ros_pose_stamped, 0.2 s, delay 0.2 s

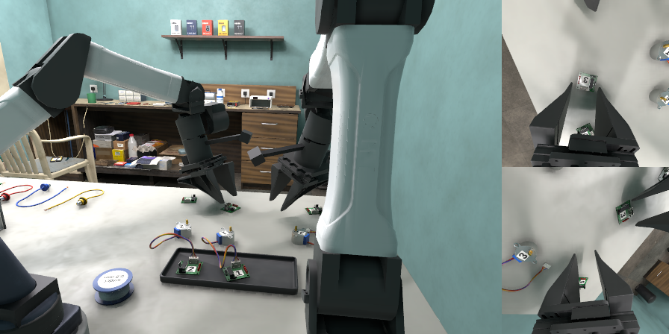R 393 -193 847, 20 27 -94, 56 76 34, 32. L 432 -72 833, -9 -34 -94, -93 37 -5, 44. Camera -183 -252 1092, 94 19 -29, 21 -98 2
right_pose: {position: {x: 0.3933, y: -0.1926, z: 0.8470}, orientation: {x: 0.309, y: 0.935, z: 0.162, w: 0.056}}
right_gripper: {position: 0.0317}
left_pose: {position: {x: 0.4324, y: -0.0721, z: 0.8329}, orientation: {x: 0.549, y: -0.816, z: 0.119, w: 0.134}}
left_gripper: {position: 0.0438}

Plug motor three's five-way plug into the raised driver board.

right_pose: {position: {x: 0.3838, y: -0.2193, z: 0.8490}, orientation: {x: 0.513, y: 0.846, z: 0.147, w: 0.024}}
right_gripper: {position: 0.0278}
left_pose: {position: {x: 0.4323, y: -0.0720, z: 0.8329}, orientation: {x: 0.549, y: -0.816, z: 0.119, w: 0.134}}
